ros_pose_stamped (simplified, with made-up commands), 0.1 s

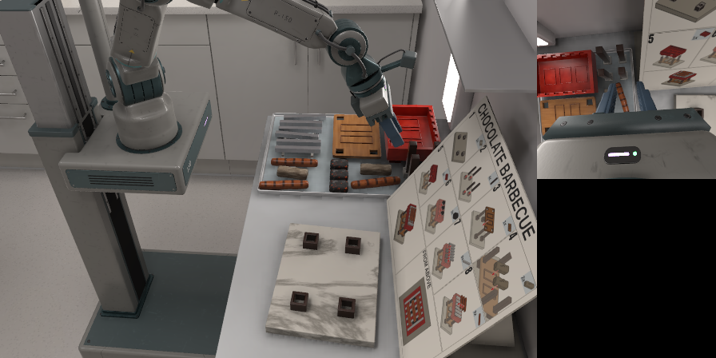R 644 -154 1036, 49 0 -87, 0 -100 0, 34. Base. Camera 521 -1031 1637, -12 76 -63, 99 12 -5
pose: {position: {x: 0.6437, y: -0.1541, z: 1.0357}, orientation: {x: 0.968, y: -0.001, z: 0.253, w: 0.000}}
gripper: {position: 0.0339}
base: {forward: 0.0000, left: 0.0000, turn_left: 0.000}

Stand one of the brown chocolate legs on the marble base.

pose: {position: {x: 0.6544, y: -0.1498, z: 1.0305}, orientation: {x: 0.965, y: -0.001, z: 0.263, w: 0.002}}
